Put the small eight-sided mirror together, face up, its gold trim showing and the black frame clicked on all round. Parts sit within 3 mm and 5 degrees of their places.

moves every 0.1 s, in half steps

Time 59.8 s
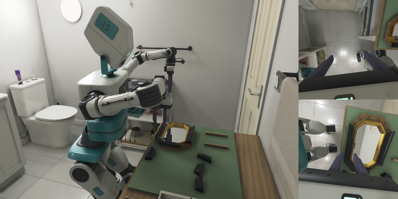C521 R512641504501600500595499470042e499567434 L537619608500600499487499401124e479569653

R462478375e425500382
R459496367
R459512367
R464526383498502501500
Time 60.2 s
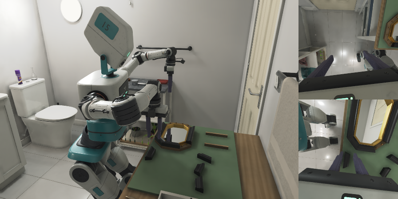C521 R503641476501600501595499469042e479570407 L537618608500600499487499401124e479569653

R470534408
R483532447
R493522478
R498512494
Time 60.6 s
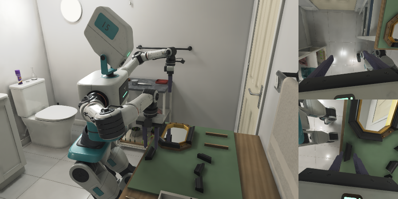C521 R500646466501600500595500468042e467577397 L537618608500600499487499401124e478569653

hold
hold
hold
hold
R501510502
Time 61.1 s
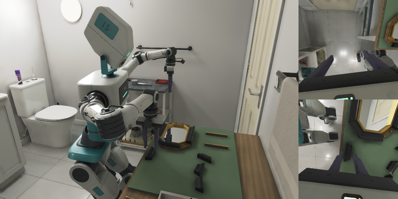C521 R500647466500600500595500468042e468577398 L537618608500600500487500401124e479569653

R501522502e504500502
R500530500
R500528500
R500522500
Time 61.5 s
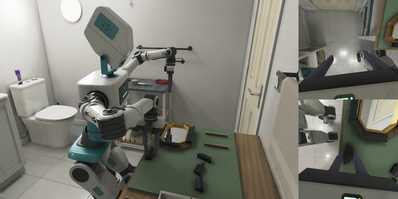C521 R500653466500600500595500468042e469579398 L537618608500600500487500401124e479569653

R500514500500500500460
R500508500500500500460
R500502500500500500460
R500500500500500500471
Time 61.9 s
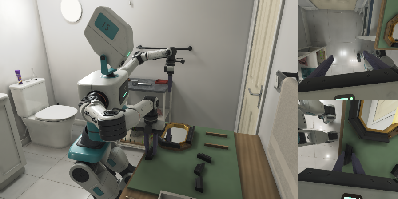C521 R500654466500600500595500468029e469579398 L537618608500600500487500401124e479569653

R500496500
R500480500
R502462503
R510448515500508500500
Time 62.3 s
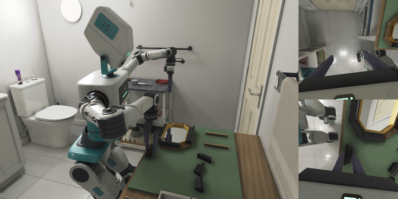C521 R500649466500600500595500468029e469578398 L537618608500600500487500401124e479569653

R520440532498520501500
R539450565498538501500
R558466596500556500500e586452580
R570482614502568499500e591456603
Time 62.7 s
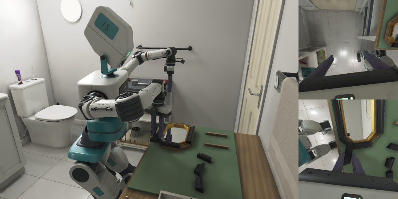C521 R511639483499600499578500438029e482569410 L537618608500600500487500401124e479569653

R575494623502574499500e585468616
R577502626501578497500e576478625
R578502628501578497500e562486629
R578502628502576496500e548492633
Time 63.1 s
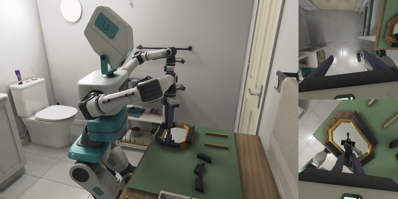C521 R527638511498600499530500405029e500563438 L537618608500600500487500401124e479569653

R577502626502576496500
R575502618501572497500
R566504605501564497500
R551516577502546496500
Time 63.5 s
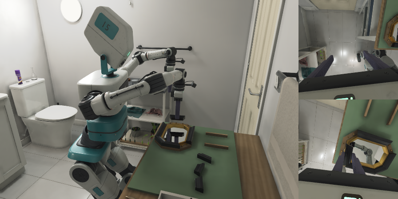C521 R542639536499600499479499402029e506565469 L537619609500600500487500401124e479569653

R534526547502530496500
R518524522501516497500
R508520505
hold
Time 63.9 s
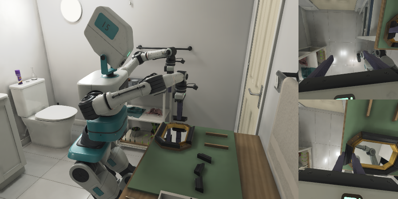C521 R545644540500600500469500405029e506569477 L537618608500600500487500401124e479569653

hold
hold
R500500500
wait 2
R500508500
R500516500
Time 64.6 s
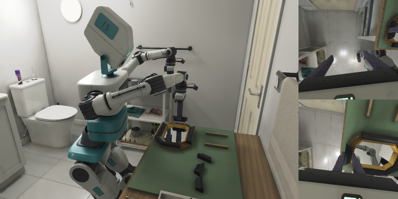C521 R546645540500600500470500405029e506570477 L537618608500600500487500401124e479569653

R499516498
R499512498
R501508497
R501506497
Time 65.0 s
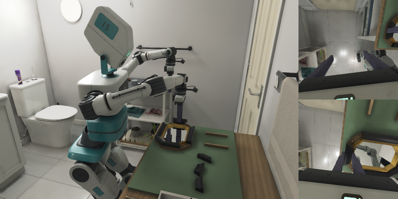C521 R545648540500600500470500405029e507571476 L537618608500600500487500401124e479569653

R501506497
R499506498
R500508500
R500512500
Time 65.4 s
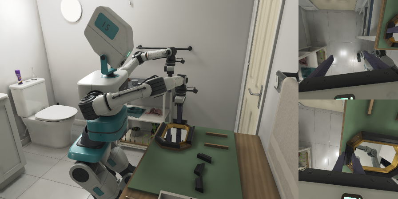C521 R545649540500600500470500405029e507572476 L537618608500600500487500401124e479569653

R500518500
R499522498
R499530498
R500536500
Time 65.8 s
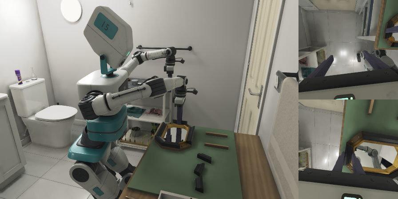C521 R545651540500600500470500405029e507573476 L536618608500600500487500401124e479569653

R500536500
R500534500
R500524500
R500512500
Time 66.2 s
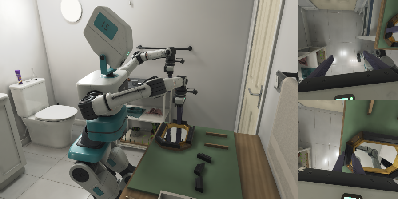C521 R545651540500600500470500405029e507573476 L536618608500600500487500401124e478569653

R500502500
R500496500
R500494500
hold
hold
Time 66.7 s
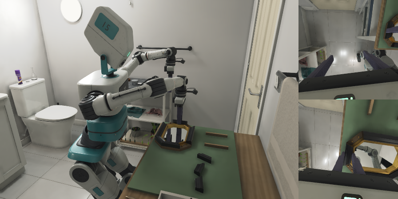C521 R546650540500600500469500405029e507572475 L537618608500600500487500401124e479569653

R498500501
R498504501500498500510
hold
hold
hold
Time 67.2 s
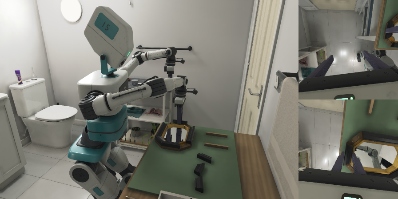C521 R545651540500600500470500405039e507572476 L537618608500600500487500401124e479569653

hold
hold
R499498498500500500503
R499484498
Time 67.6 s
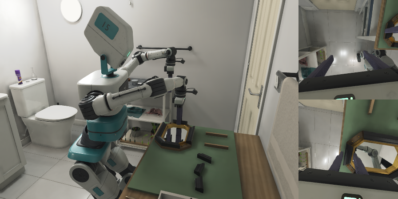C521 R545650540500600500470500405042e507572475 L537618608500600500487500401124e479569653

R501466497
R502454480498492501500
R502450458500484500500
R501462431500474500500
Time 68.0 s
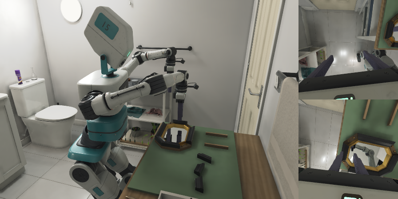C521 R545640533501600500479500402042e506568471 L537618609500600500487500401124e479569653

R502478406500464500500
R503490385501454502500
R502498369499450503500
R502502361498448501500
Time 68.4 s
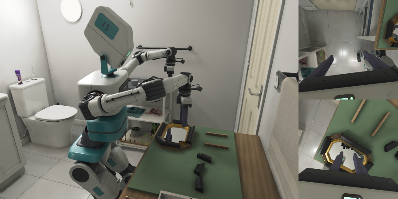C521 R546639506500600500514500401042e504566448 L537618608500600499487499401124e478569653

R502502361498446501500
R501500360498444501500e458508399
R501500360498444501500e451508408
R503500359498444501500
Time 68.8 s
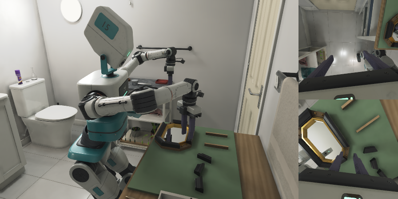C521 R546639475500600500554500416042e494568424 L537619608500600499487499401124e478569653

R503500359498444501500
R504500360500444500500
R502500361500444500500
R502500364498446501500
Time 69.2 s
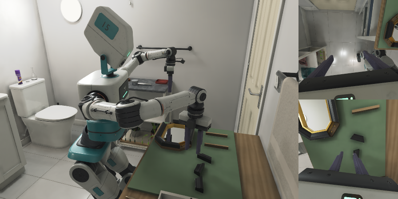C521 R547639443500600501584500446042e482574408 L537618608500600499487499401124e478569653

R502500371498450501500e463508467
R503506385498454501500
R504512401497460499500
R502526425497470499500
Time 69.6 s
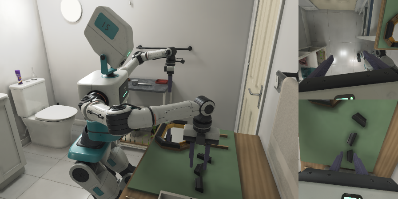C521 R547641419500600500597500475042e475577402 L537618608500600500487500401124e478569653

R501534450499478498500
R500530474500488500500
R501520490
R502510499
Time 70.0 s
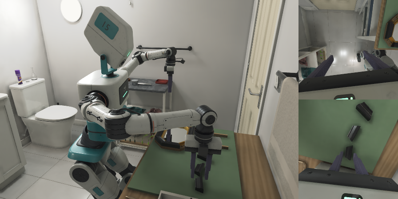C521 R547646414500600501598501483042e474580400 L537618608500600500487500401124e478569653

hold
hold
hold
hold
R500512500499500498500
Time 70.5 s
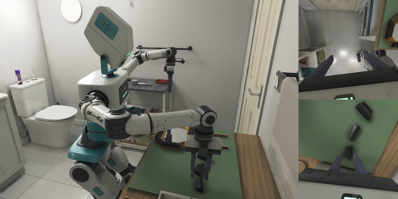C521 R548647414500600500598500483042e474580400 L537618608500600500487500401124e479569653

R502524499
R501530497
R502528499
R500522500
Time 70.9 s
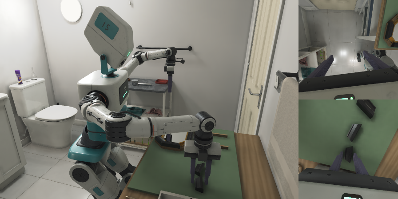C521 R548653414500600500598500483042e474582400 L537618608500600500487500401124e479569653

R500516500500498500460
R500508500500498500460
R500502500500500500460
hold
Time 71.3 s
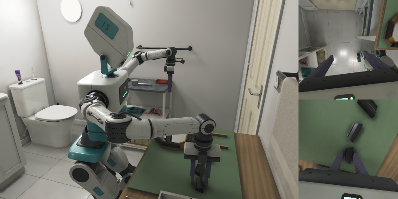C521 R548655414500600500599500483033e474583400 L537618608500600500487500401124e479569653

hold
R500500500500500500490
R500496500500500500490
R500482500500500500490
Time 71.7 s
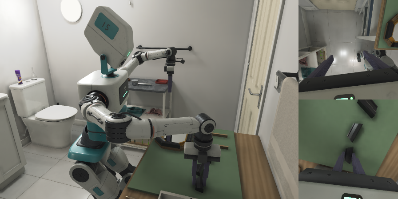C521 R548654414500600500599500483029e474583400 L537618608500600500487500401124e479569653

R501464502
R500452514500506500500
R498446534500514500500
R495448571500528500500e511468514
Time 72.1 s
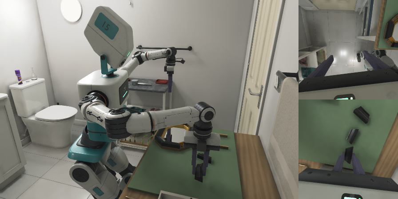C521 R547643419501600500597499475029e474579401 L537618608500600500487500401124e479569653

R492458607500542500500
R492476626500550500500
R492492633501554502500
R491500636501556502500
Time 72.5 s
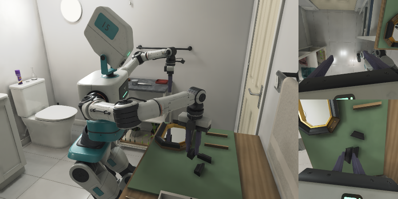C521 R546639448500600499580499440029e480574407 L537618608500600500487500401124e479569653

R491502636503556501500e545478549
R492502630502552499500
R492506619502548499500
R494516589502536499500
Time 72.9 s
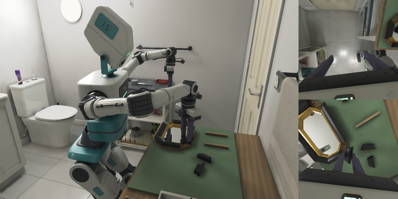C521 R544640475500600499553499415029e491570419 L537618609500600500487500401124e479569653

R496524554503522501500
R499522524503512501500
R500516504
R500508500
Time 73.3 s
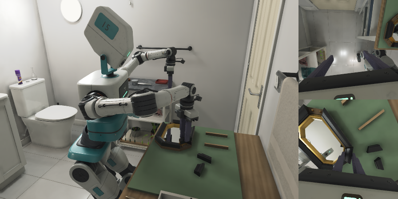C521 R543644480500600500546500411029e494571423 L537618608500600500487500401124e479569653

hold
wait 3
R501508497
R501516497499500498500
R500516500
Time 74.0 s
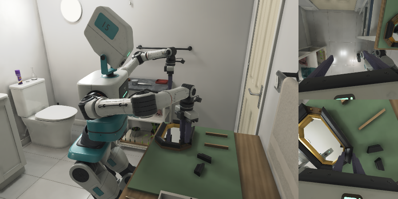C521 R543646480500600500546500411029e494572423 L537618608500600500487500401124e479569653

R500512500
R499510503
R499506503
R498504501
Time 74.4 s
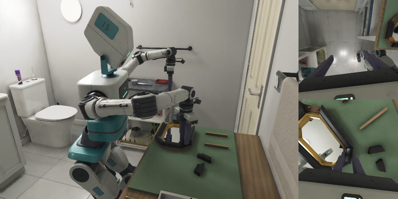C521 R543648480501600500546500411029e495573423 L537618608500600500487500401124e479569653

R500506500
R500508500
R500512500
R500520500
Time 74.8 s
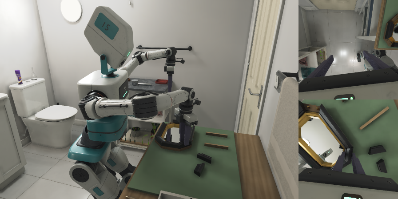C521 R543650480501600500546500411029e495574423 L537618608500600500487500401124e479569653

R500522500
R500528500
R500536500
R499538498
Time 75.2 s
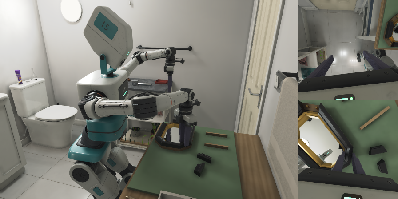C521 R543651480501600500546499411029e495574423 L536618609500600500487500401124e479569653

R499534498
R499522498
R499510498
R499502498
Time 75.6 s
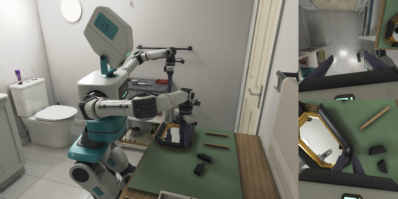C521 R543651480501600500546499411029e495574423 L537619609500600500487500401124e478569653

R499496498
R500494500
hold
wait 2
R499498498
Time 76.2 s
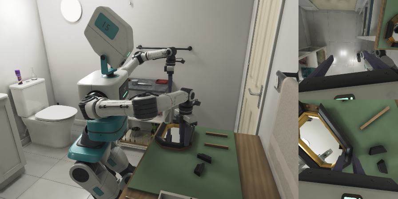C521 R543651480501600500546499411029e495574423 L537618608500600500487500401124e479569653

R499502498501500502510
R499502498501500502509
hold
hold
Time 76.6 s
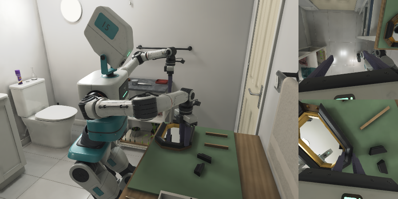C521 R543651480501600500546499411037e495574423 L537618608500600500487500401124e479569653

hold
hold
R500498500500500500504
R500482500
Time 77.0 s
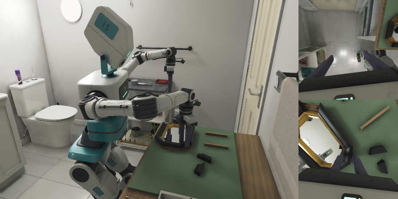C521 R543650480501600500546500411039e495574423 L537618608500600500487500401124e479569653

R502464489500496500500e492478498
R510452449500480500500
R521450406500464500500
R529466373500454500500
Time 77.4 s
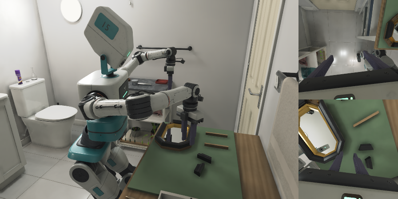C521 R547640465501600501562500422042e490571417 L537618608500600500487500401124e479569653

R530490360498450501500
R529518366498450501500
R526534384498456501500
R515534427498472501500
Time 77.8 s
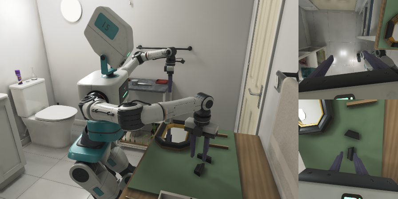C521 R552644438500600501585501447042e484577409 L537618608500600500487500401124e478569653

R506524472498488501500
R503512493
R502504499499498498500
R501502502
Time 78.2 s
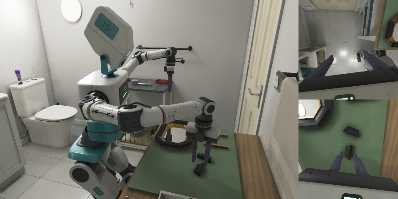C521 R553647436500600500587500450042e483578408 L537618608500600500487500401124e479569653

hold
hold
hold
hold
R500510500
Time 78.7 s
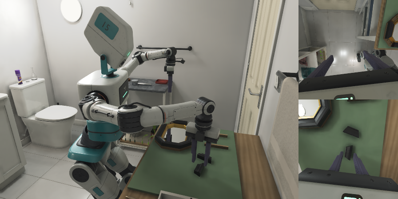C521 R553647436500600500587500450042e483578408 L537618608500600500487500401124e479569653

R501522502e500502500
R500530500500502500500e503504501
R500528500
R498524501
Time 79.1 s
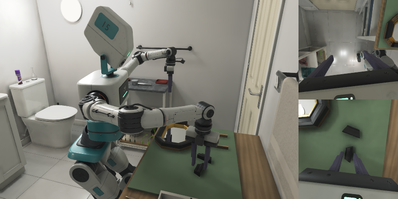C521 R553652436500600500586500449042e484580408 L537618608500600500487500401124e479569653

R500516500500500500460
R500506500500500500460
R500502500500500500460
R500500500500500500469
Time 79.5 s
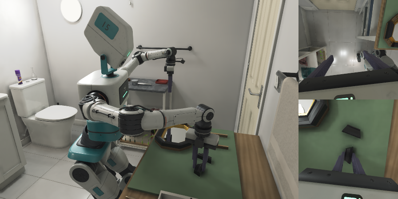C521 R553654436500600500586500449029e484581408 L537618608500600500487500401124e479569653

R500496500
R500482500
R501464502
R501448513500496500500
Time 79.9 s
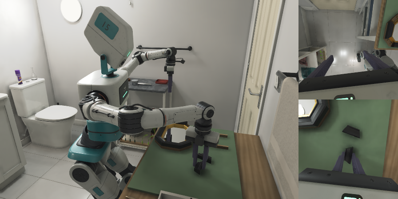C521 R553650437500600500586500449029e483579408 L537618608500600500487500401124e479569653

R502442529500490500500
R503450562500480500500
R506462596500470500500
R508480621498464501500
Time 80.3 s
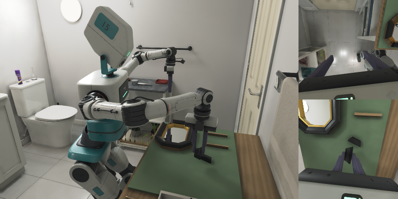C521 R554640450500600500593500463029e488574414 L537618608500600500487500401124e479569653

R510494636500460500500e551484570
R510500640500456500500
R510500640502456499500
R510500640503458501500
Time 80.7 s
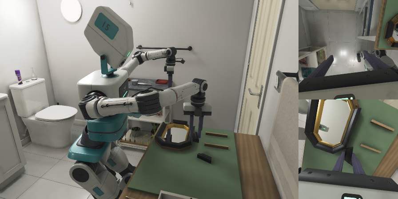C521 R556639481500600499600500495029e500572431 L537618608500600500487500401124e479569653

R510500640502458499500
R509500638502456499500
R510500636502458499500
R509502622500462500500
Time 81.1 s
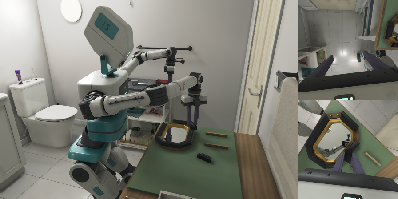C521 R558639512499600500596501527029e508574457 L537618608500600500487500401124e479569653

R507504604501468497500
R505514575501478497500
R504524545502486499500
R504524521
